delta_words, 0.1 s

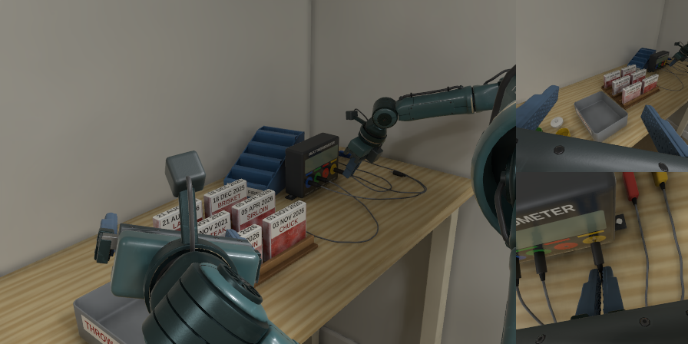R 233 575 1341, -34 89 31, 66 0 75, 5. L -91 262 466, -26 22 94, 94 28 19, 110. Base. Camera 620, -1 39 92, 100 3 0

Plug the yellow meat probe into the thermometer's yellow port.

R left 2 away 1 close 5 B500500500
